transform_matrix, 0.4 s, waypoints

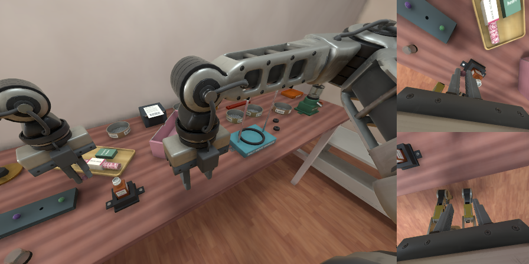R 300 -90 173, 0 0 -100, 18 -98 0, 43. L 429 177 134, 0 0 -100, 47 -88 0, 12. Base. Camera 121 -29 449, 74 -26 -62, -33 -94 0
right matrix: 0.984 0.178 -0.003 0.300 0.178 -0.984 0.002 -0.090 -0.003 -0.003 -1.000 0.173; gripper: 0.043
left matrix: 0.883 0.469 0.001 0.429 0.469 -0.883 0.004 0.177 0.003 -0.002 -1.000 0.134; gripper: 0.012
base: 0.000 0.000 0.000

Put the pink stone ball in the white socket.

right matrix: 0.984 0.178 -0.003 0.300 0.178 -0.984 0.003 -0.090 -0.003 -0.003 -1.000 0.173
left matrix: 0.884 0.468 0.001 0.420 0.468 -0.884 -0.002 0.113 0.000 0.002 -1.000 0.130; gripper: 0.009
